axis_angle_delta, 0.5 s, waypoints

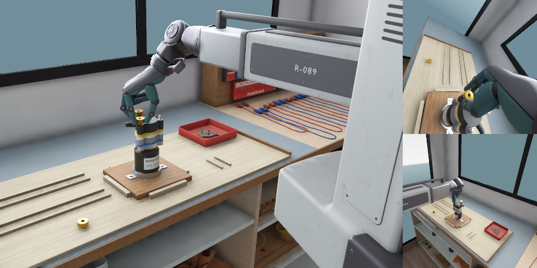R 594 346 199, -1 -2 -100, 20 98 -2, 16, tips 15 32 122, 24 62 123, 6 64 122, -8 29 69, -16 30 59. Base. Camera -399 533 572, 87 -31 -38, -32 -95 3

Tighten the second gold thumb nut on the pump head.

position: 0.1 0.2 0.1; rotation: 0.00 -0.02 -1.00 65.9; gripper: 0.2; thumb: 0.2 1.5 -0.5; index: -0.1 -0.8 -0.2; middle: 0.1 -0.7 -0.3; ring: 0.0 0.0 -0.4; little: 0.0 0.1 -0.2
base: 0.0 0.0 0.0
